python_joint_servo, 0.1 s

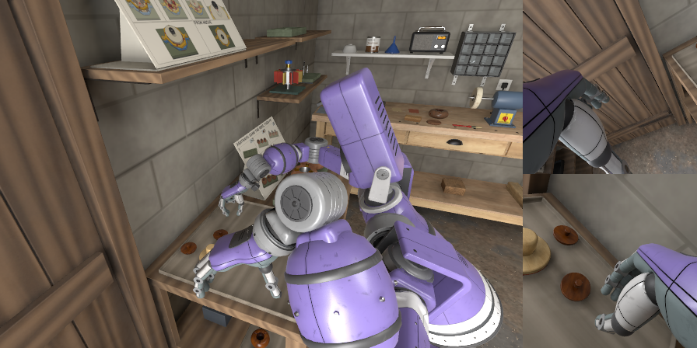R joints 117 54 -83 110 60 -70 53, 573 -182 933, 0 0 -100, 99 12 0, 27, tips 15 26 125, 24 68 125, 6 68 125, -10 40 66. L joints 142 79 -51 114 97 -112 35, 369 350 1202, 0 0 -100, -100 0 0, 96, tips 15 12 123, 21 -106 124, 4 -106 125, -13 -107 122. Torso joints 359. Base. Camera 258 654 1592, 20 -85 -49, -98 -22 -2
right.servo_j([2.037, 0.949, -1.448, 1.917, 1.048, -1.219, 0.922])
right.gripper.move(0.027)
right.move_thumb(0.015, 0.026, 0.125)
right.move_index(0.024, 0.068, 0.125)
right.move_middle(0.006, 0.068, 0.125)
right.move_ring(-0.010, 0.040, 0.066)
left.servo_j([2.478, 1.383, -0.884, 1.995, 1.693, -1.961, 0.617])
left.gripper.move(0.096)
left.move_thumb(0.015, 0.012, 0.123)
left.move_index(0.021, -0.106, 0.124)
left.move_middle(0.004, -0.106, 0.125)
left.move_ring(-0.013, -0.107, 0.122)
torso.move(0.359)
base.move(0.000, 0.000, 0.000)

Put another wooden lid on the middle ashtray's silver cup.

right.servo_j([2.043, 0.813, -1.494, 1.804, 0.996, -1.206, 0.979])
right.move_index(0.024, 0.067, 0.125)
right.move_middle(0.007, 0.068, 0.125)
right.move_ring(-0.010, 0.041, 0.065)
left.servo_j([2.480, 1.383, -0.883, 1.994, 1.695, -1.963, 0.617])
